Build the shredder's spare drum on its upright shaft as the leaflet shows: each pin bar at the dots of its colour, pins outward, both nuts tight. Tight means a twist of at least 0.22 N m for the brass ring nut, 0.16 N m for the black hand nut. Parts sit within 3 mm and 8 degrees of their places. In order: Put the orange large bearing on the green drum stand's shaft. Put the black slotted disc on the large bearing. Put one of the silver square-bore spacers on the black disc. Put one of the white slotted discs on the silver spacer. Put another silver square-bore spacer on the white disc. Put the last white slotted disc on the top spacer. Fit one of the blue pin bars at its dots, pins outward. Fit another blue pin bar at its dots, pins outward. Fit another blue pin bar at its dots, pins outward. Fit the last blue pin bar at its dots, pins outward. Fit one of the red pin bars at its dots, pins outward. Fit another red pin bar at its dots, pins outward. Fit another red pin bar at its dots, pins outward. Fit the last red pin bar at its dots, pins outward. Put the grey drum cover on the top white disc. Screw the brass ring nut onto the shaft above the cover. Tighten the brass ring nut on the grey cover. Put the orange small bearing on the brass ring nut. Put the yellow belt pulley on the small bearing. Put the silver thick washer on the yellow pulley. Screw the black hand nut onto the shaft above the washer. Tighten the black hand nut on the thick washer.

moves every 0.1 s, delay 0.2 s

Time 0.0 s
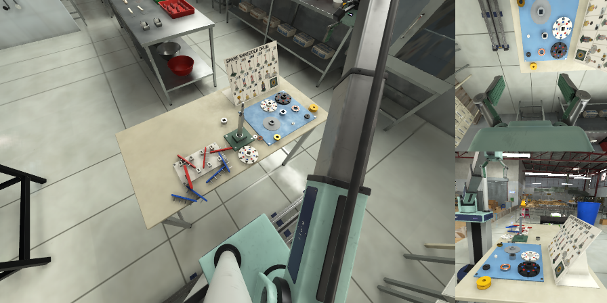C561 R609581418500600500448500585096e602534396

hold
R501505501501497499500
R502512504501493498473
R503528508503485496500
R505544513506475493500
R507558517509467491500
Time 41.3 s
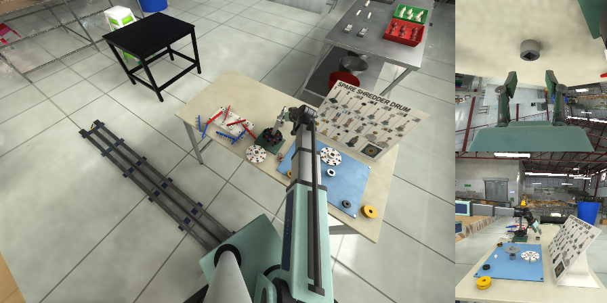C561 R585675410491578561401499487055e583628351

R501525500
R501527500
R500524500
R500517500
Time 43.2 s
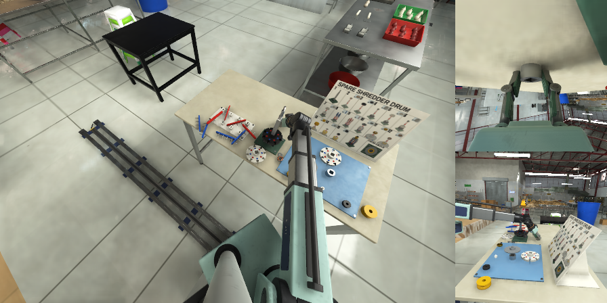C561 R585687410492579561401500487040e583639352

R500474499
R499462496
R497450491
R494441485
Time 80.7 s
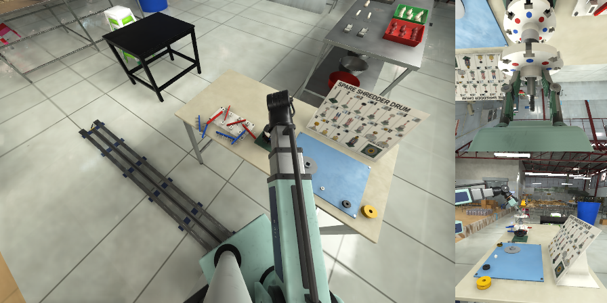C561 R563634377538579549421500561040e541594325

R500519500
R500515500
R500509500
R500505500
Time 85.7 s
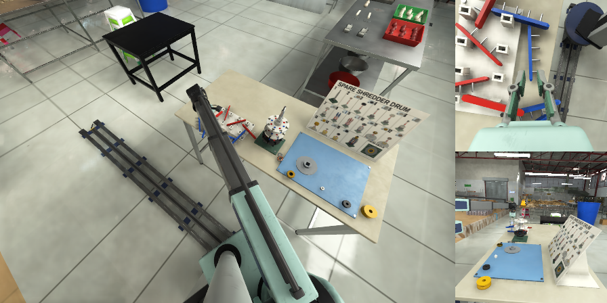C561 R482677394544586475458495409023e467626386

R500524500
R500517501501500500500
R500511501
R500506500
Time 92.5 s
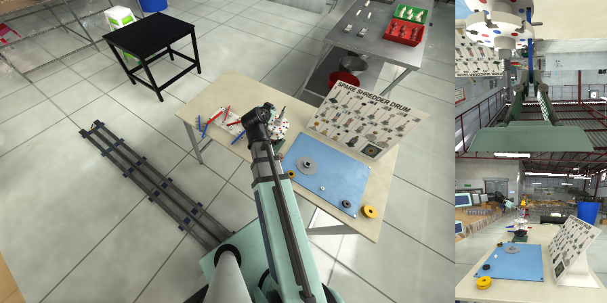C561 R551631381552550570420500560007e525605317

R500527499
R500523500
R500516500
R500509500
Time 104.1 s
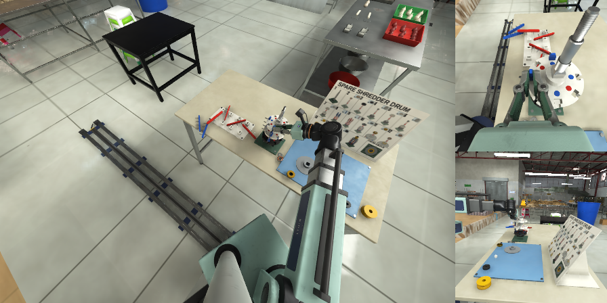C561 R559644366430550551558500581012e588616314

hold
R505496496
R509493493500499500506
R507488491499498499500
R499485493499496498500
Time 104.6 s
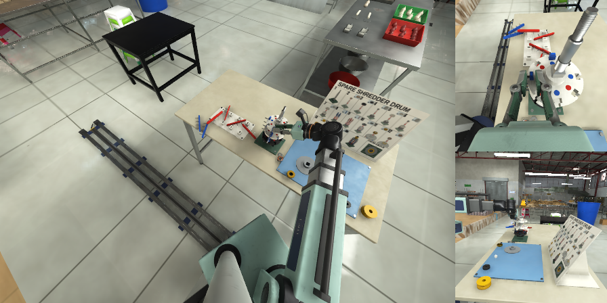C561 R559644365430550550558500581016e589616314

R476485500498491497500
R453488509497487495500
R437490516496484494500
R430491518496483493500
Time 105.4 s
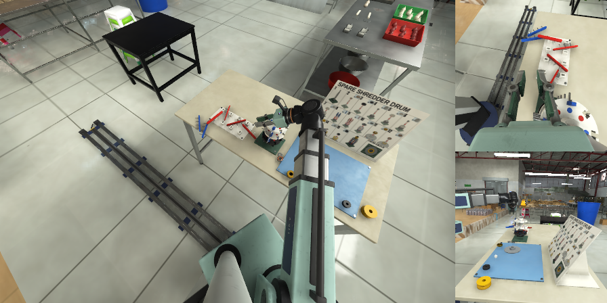C561 R533636370425561528535500594022e572604328

R437507525499473488500
R440514527499469487500
R445521529500465485500
R448528531502462483500
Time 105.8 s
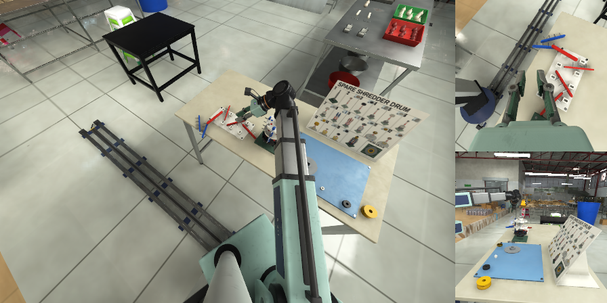C561 R510637378429570505506499600022e551600347

R451532534505459482500
R452534535507458482500
R453535536509457483500
R453536536512457484500
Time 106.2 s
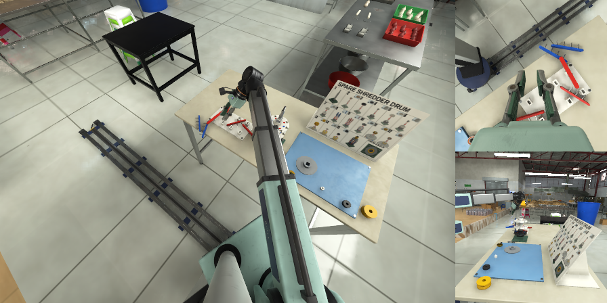C561 R492646388449583479461499592022e527601373

R452535536514457486500
R452535536515457488500
R452535537517457490500
R453535538518457492500
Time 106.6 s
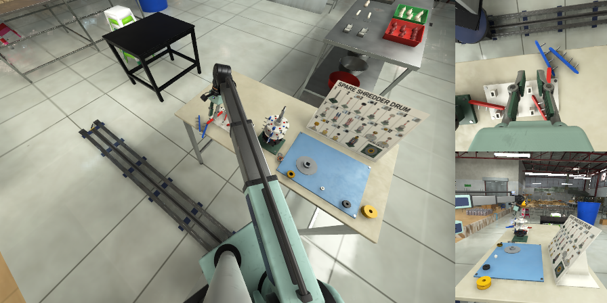C561 R475659401479594473421500561022e497606391

R454534537519458495500
R456532535518461497500
R465525528515469499500
R475517519511478500500
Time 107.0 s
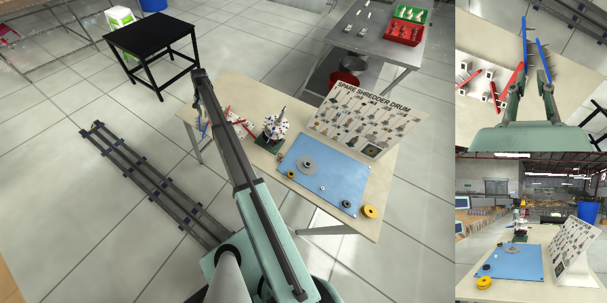C561 R459671414498599487401500514022e471614397

R487509510506488500500
hold
R498501502
hold
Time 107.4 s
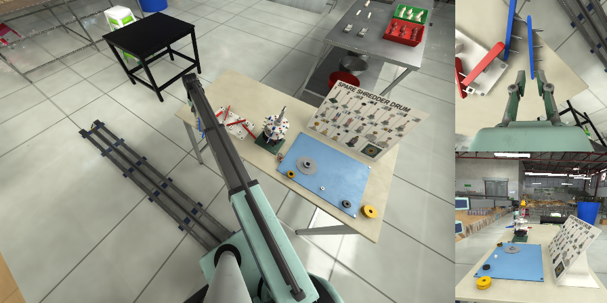C561 R451677420501600499401501489022e461619398

hold
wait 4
R500504500
R500509500500499500500
R500518499
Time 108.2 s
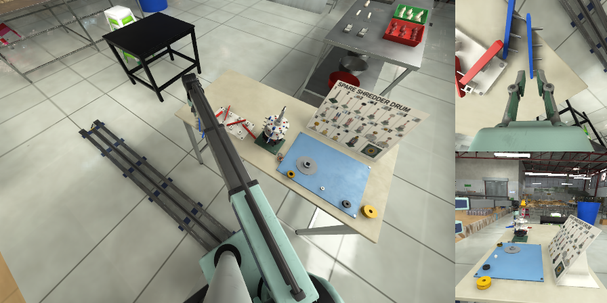C561 R451677421501600499401500488022e460619398

R500525499
R500527499500500501500
R500525500
R501517500
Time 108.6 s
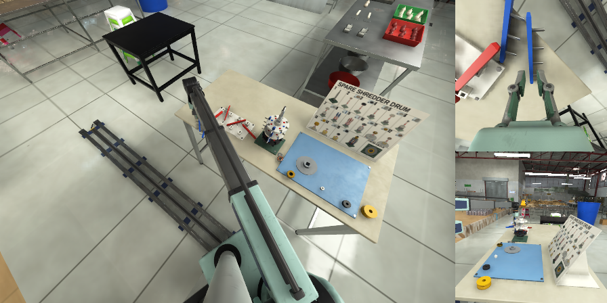C561 R451683420501600499401500487022e460624398

R500511500
R500506500
hold
hold
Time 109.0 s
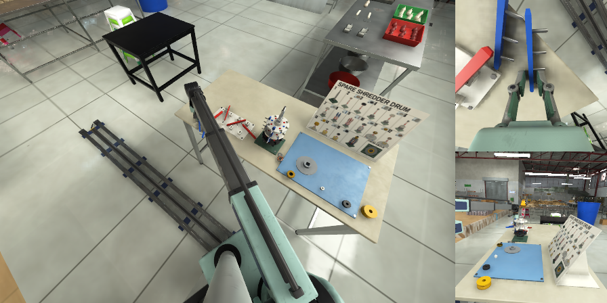C561 R451689420500600499401500488022e461630398

R500500500501500500478
hold
hold
hold
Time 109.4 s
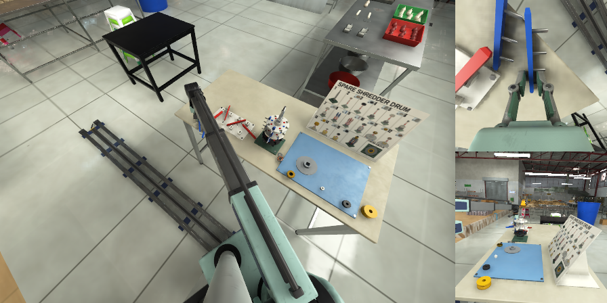C561 R451689421500600500401500488015e461631398

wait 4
R500494500
R501487500
R505476497500503500500
R511471492500508500500
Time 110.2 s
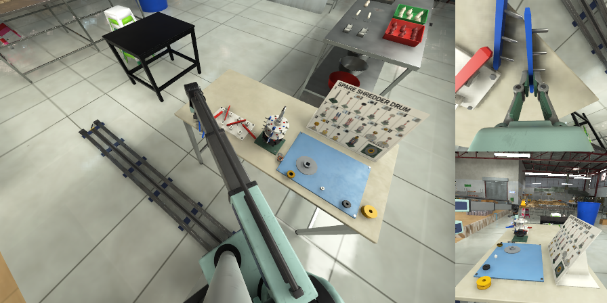C561 R451688420500600500401500488007e461630397

R526472482500519500500
R541477471500530500500
R554484462499539500500
R560487458499543500500
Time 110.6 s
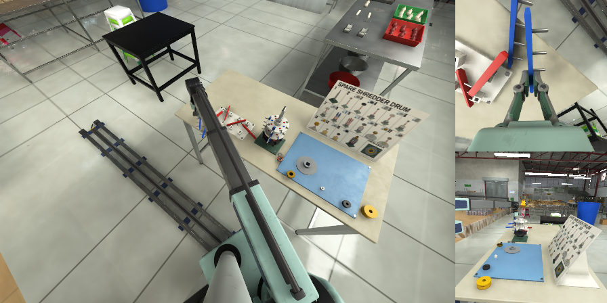C561 R456679417500600500400500501007e464623395

R561489456500545500500
R562491456500545499500
R562494456500545499500
R562498457499545499500
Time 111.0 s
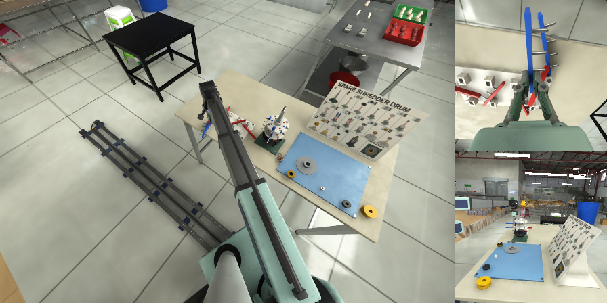C561 R476675402499600500414499550007e482618381

R562502456499545500500
R562506456499546500500
R562510456500546499500
R561512457500545499500
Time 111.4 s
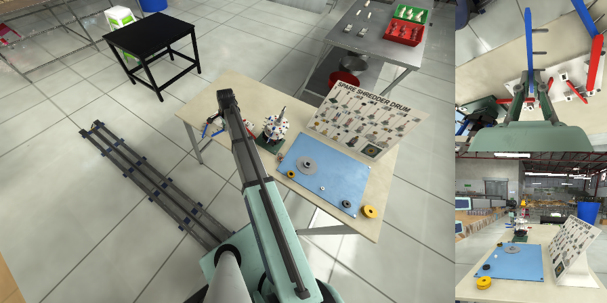C561 R498674387500600500452500588007e501617365

R561514457500545499500
R560515458500544500500
R553518463499539500500
R542520470499531500500
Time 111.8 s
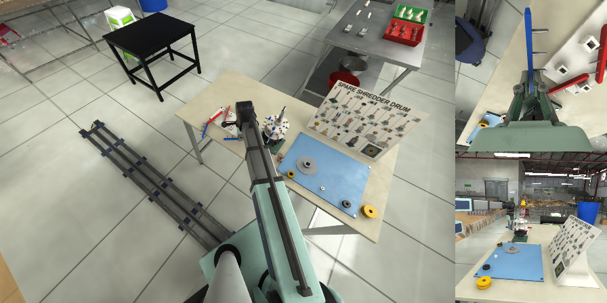C561 R519678372500600500505500600007e520620349

R525521482499519499500
R512521491500509499500
R503517498
R500511500
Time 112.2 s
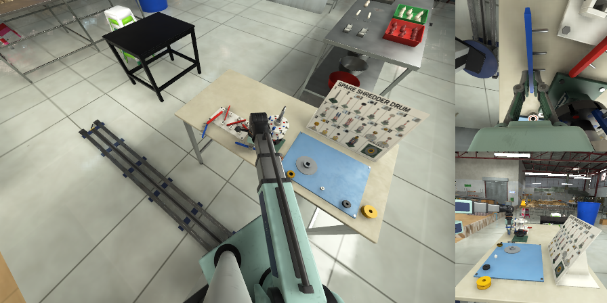C561 R533685363500600499538501593007e534626339

hold
R500502500500500500513
hold
hold
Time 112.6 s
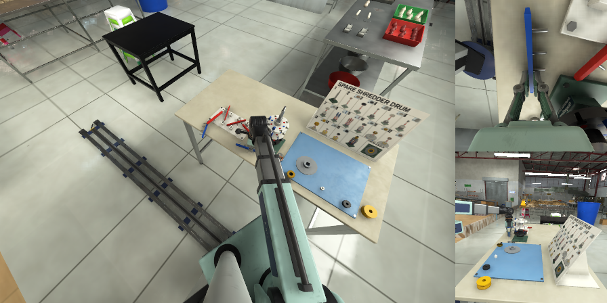C561 R533689362500600499539501592007e534630338

hold
hold
hold
R500493500
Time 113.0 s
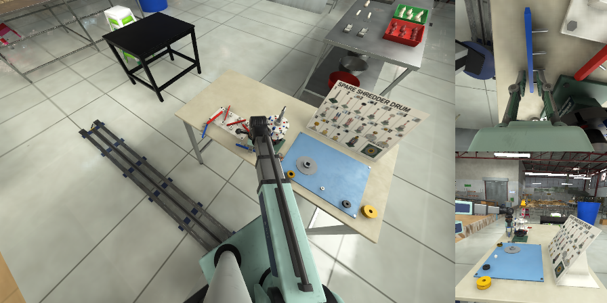C561 R533689362500600499539501592020e534630338

R499485500500499500500
R498477501500493501500
R496475502501485502500
R493480503501473505500
R490489504501462507500
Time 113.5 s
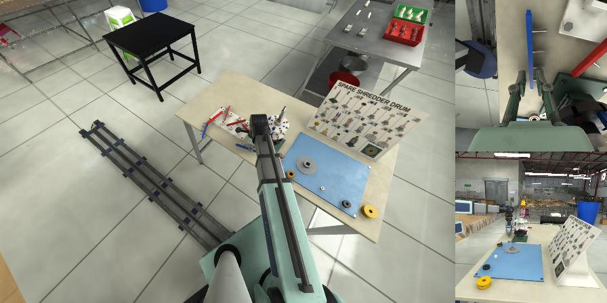C561 R533685362500600499537501593020e534626338

R488495504500455508500
R487497505500452508500
R487497504498451508500
R488497505497451508500
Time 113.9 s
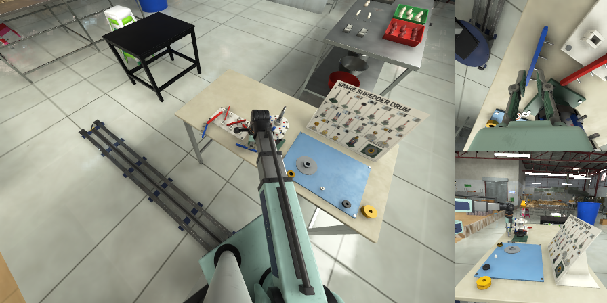C561 R530680364494600499498501600020e535622339

R488498504496451508500
R488498504495451507500
R488498504494451506500
R488498504493451505500
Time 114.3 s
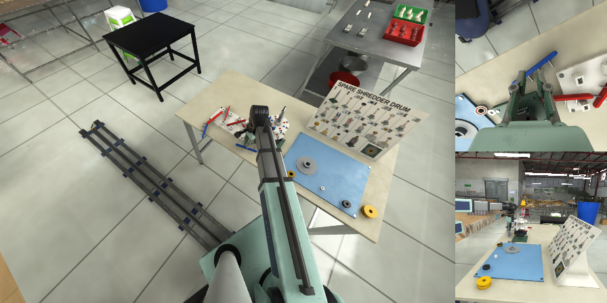C561 R526679365487599490443501582020e534622346

R489497504492451504500
R489497504492451503500
R489497504492450501500
R489498504491450500500
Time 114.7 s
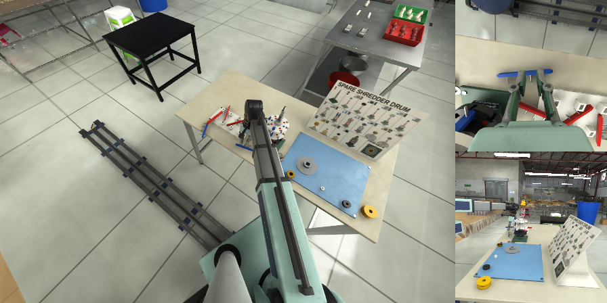C561 R522678366491597476407500537020e529622355

R489498505491451499500
R490497505491451498500
R490497505492451497500
R489497505493451495503
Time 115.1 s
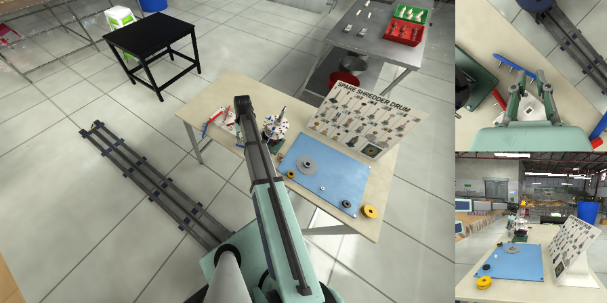C561 R518677368508593465402501478020e517623363

R490497506494452494500
R490497506495455494503
R492498505496464495500
R495499503497474496500
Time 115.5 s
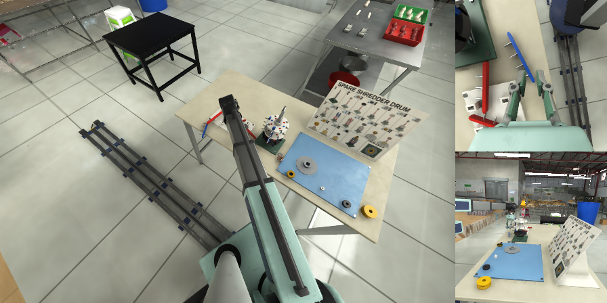C561 R514676370533589469431501428020e502624363

R497499502499486498500
hold
R499500500500498500500
R500500500
